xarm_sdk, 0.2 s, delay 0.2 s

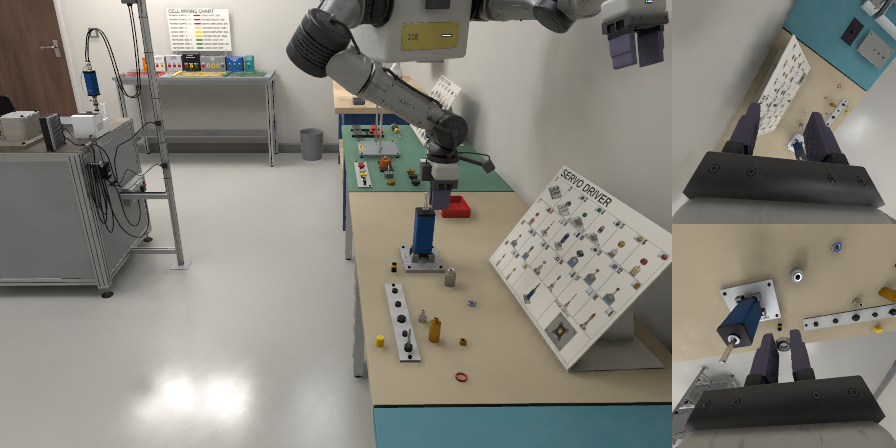R 431 -236 202, 0 0 -100, 87 -50 1, 18. L 713 -75 538, 36 -3 -93, -13 -99 -2, 55. Base. Camera 1199 -976 633, -78 47 -42, 51 86 0
right.set_servo_cartesian([431.0, -235.5, 202.1, 179.7, 0.1, 59.9])
right.set_gripper_position(160)
left.set_servo_cartesian([712.7, -75.5, 538.3, -179.1, -21.0, -8.0])
left.set_gripper_position(497)
base.move(0.0, 0.0, 0.0)

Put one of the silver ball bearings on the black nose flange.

right.set_servo_cartesian([362.0, -207.8, 218.9, 179.9, 0.2, 59.9])
right.set_gripper_position(3)
left.set_servo_cartesian([712.6, -75.3, 537.9, -179.0, -21.0, -8.0])
